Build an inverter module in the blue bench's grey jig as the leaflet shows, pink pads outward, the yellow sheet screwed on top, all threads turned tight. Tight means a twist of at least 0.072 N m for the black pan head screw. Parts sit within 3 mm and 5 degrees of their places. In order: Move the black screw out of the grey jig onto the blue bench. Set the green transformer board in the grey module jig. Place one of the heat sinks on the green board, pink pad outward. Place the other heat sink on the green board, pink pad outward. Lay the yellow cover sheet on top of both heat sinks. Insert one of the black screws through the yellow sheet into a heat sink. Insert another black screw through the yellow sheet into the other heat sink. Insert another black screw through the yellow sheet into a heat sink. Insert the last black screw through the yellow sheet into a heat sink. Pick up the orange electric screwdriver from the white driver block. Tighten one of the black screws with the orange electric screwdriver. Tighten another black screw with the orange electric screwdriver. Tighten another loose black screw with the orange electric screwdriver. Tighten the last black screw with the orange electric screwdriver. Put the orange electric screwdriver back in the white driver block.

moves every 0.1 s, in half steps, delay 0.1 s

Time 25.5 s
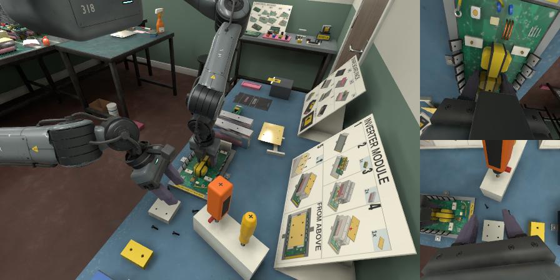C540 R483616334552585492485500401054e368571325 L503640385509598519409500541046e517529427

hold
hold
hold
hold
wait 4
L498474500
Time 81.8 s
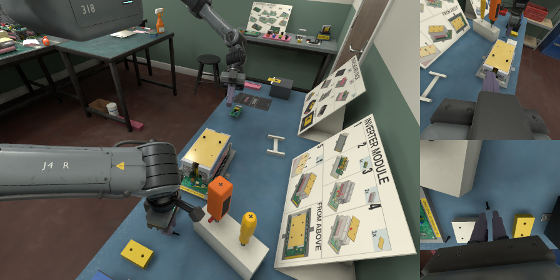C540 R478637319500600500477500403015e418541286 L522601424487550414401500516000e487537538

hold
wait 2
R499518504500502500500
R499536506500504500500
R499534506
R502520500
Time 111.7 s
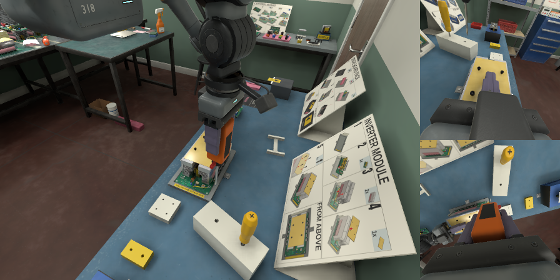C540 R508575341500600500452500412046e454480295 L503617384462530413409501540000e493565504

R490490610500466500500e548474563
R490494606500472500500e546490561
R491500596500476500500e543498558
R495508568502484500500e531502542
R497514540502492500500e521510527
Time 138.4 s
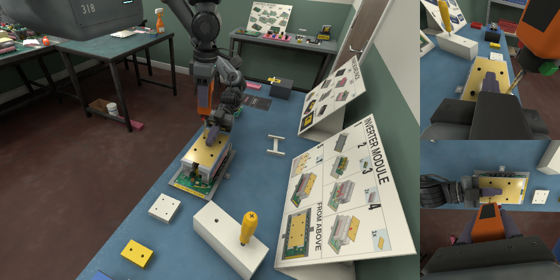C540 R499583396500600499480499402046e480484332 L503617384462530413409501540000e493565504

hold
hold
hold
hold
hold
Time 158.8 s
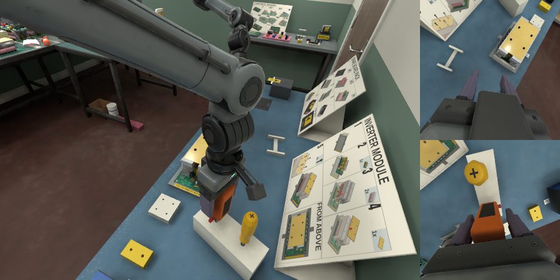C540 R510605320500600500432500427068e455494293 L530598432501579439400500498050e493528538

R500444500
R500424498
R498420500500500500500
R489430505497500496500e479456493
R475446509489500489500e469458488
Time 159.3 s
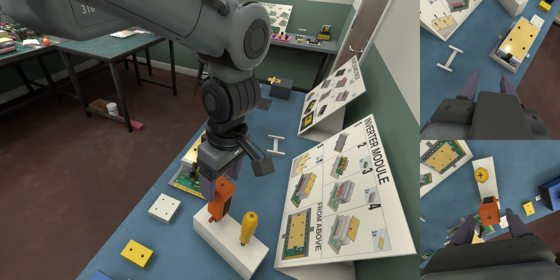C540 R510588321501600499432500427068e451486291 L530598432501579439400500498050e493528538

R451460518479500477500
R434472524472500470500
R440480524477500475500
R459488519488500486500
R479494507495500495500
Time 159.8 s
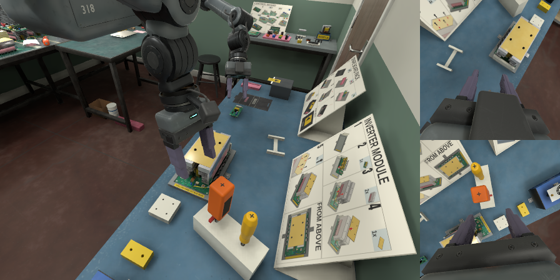C540 R496579326522596481432501427068e443478288 L530598432501579439400500498050e493529538

hold
R498500500500500500500
hold
hold
hold
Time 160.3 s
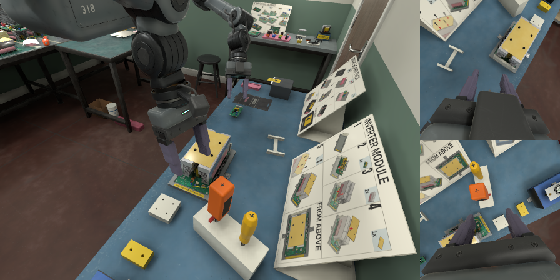C540 R494578326523595479432501427068e443477288 L530598432501579439400500498050e493529538

hold
hold
hold
hold
hold
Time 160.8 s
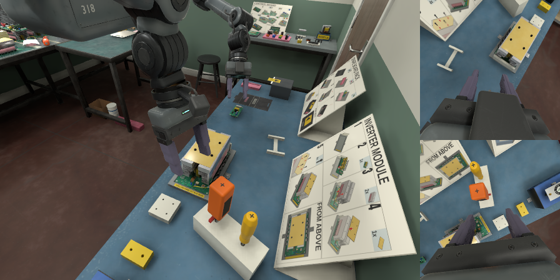C540 R494578326523595479432501427068e443477288 L530598432501579439400500498050e493529538

done
